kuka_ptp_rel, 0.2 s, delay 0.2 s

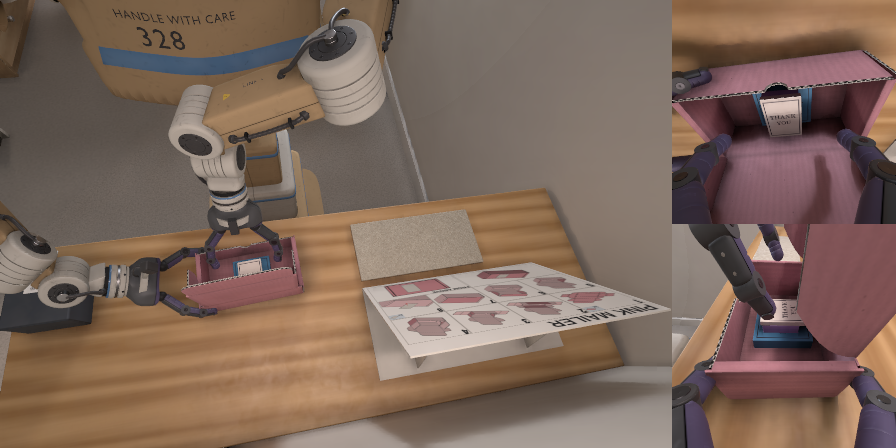R joints 62 33 -92 71 -30 31 129, 425 -84 40, 0 85 -53, 100 0 1, 110, tips 0 -63 147, 0 63 148. L joints 95 -13 -111 90 -73 -21 102, 406 4 94, 43 -1 -90, 2 100 0, 105, tips 0 61 146, 0 -61 147. Torso joints 564. Base. Camera 618 104 754, -37 13 -92, 16 98 7

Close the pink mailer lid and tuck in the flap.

R: PTP_REL {A1 -0.04, A2 -0.05, A3 -0.03, A4 -0.15, A5 0.03, A6 0.08, A7 -0.06}
R: GRIP(95.1)
L: PTP_REL {A1 2.73, A2 6.70, A3 0.94, A4 9.91, A5 2.81, A6 -4.81, A7 -11.15}
L: GRIP(78.3)
L: SET_thumb({thumb_x 0.0, thumb_y -5.2, thumb_z -0.1})
L: SET_index({index_x 0.0, index_y 7.4, index_z -0.2})
